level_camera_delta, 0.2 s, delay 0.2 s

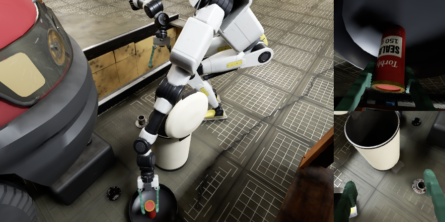R -31 588 972, -1 80 -60, -100 0 2, 124. L -81 981 304, 6 77 -64, 99 0 10, 47. Camera 1083, 0 71 71, 100 0 0

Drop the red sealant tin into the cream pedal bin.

R500500500 L496489509495498497491
